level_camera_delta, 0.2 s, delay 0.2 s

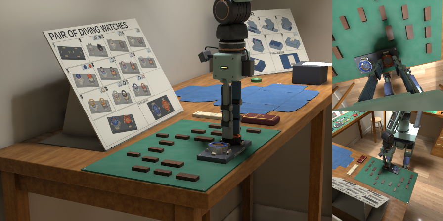R 150 347 1291, 0 100 0, 47 0 88, 35. Base. Camera 399, 0 23 97, 100 2 0

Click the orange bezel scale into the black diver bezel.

R500496500500500500500
